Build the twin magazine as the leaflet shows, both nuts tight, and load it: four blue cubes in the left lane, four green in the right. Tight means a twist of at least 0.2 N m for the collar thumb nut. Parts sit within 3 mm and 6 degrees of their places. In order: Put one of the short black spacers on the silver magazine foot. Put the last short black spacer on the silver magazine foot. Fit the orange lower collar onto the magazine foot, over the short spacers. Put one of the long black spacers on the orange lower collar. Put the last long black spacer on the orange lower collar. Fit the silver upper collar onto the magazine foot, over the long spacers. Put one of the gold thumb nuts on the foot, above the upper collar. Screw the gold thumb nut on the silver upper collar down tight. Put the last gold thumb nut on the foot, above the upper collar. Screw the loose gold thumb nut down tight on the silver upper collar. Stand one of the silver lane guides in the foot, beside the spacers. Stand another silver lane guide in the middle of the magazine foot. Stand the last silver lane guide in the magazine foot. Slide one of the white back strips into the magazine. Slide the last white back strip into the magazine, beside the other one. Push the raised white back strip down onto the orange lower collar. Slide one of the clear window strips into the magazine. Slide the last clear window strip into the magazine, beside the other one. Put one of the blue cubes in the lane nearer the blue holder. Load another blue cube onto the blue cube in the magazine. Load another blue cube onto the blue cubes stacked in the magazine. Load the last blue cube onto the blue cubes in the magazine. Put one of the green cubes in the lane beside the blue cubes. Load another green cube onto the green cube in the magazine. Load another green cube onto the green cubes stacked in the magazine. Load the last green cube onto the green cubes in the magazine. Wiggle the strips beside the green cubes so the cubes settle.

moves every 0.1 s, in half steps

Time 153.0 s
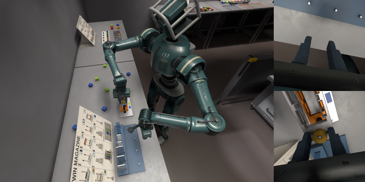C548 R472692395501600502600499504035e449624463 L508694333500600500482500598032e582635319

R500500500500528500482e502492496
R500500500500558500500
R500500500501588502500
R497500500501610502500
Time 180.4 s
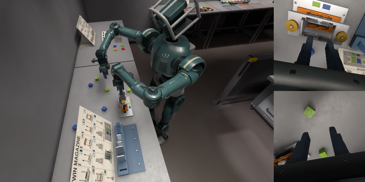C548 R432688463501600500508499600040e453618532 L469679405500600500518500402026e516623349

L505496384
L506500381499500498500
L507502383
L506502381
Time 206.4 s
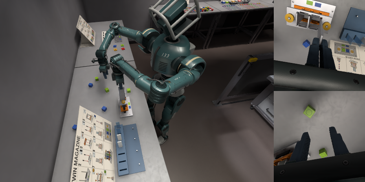C548 R432688463501600500508499600040e453618532 L472660400500600500516500401004e522609345

L506504498
L503504497
hold
L500506500
L500508500
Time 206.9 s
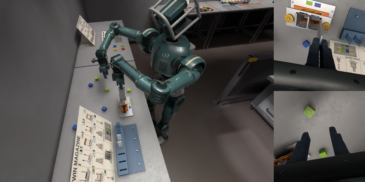C548 R432688463501600500508499600040e453618532 L472660400500600500516500401004e522609344

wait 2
L502506499
L499506496
hold
L498504494
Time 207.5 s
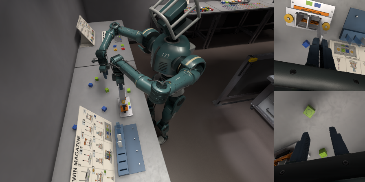C548 R432688463501600500508499600040e453618532 L472660400500600500516500401004e522609344

hold
L496506498
L494506499
hold
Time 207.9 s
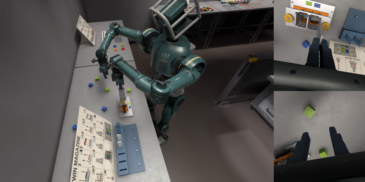C548 R432688463501600500508499600040e453618532 L472660399501600500516500401004e522609344

L494504499
L493506501
hold
L497504503
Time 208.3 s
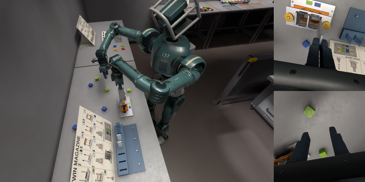C548 R432688463501600500508499600040e453618532 L471660400501600500516500401004e522609345

L500504503
L500506503
L500504503
L501504504
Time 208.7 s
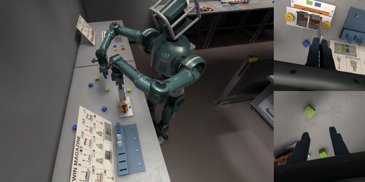C548 R432688463501600500508499600040e453618532 L471660400501600500517500401004e522609345

hold
L503506503
L504506505
L505504503
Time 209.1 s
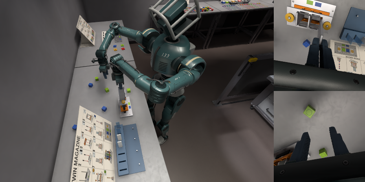C548 R432688463501600500508499600040e453618532 L471660401500600499517499401004e522609345

L503504500
hold
L500506500
L500506500
L500508500
hold
L503506500
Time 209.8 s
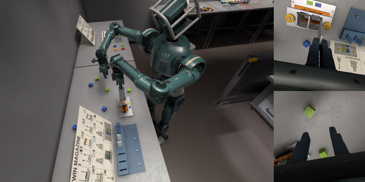C548 R432688463501600500508499600040e453618532 L472660401500600500516500401004e522609345

L504506499
L504504499
L504504499
L504504499
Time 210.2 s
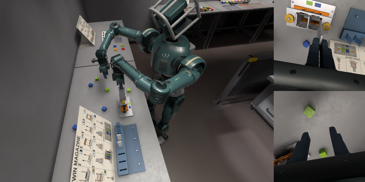C548 R432688463501600500508499600040e453618532 L472660400500600500516500401004e522609344

L503506497
hold
L502504496
hold
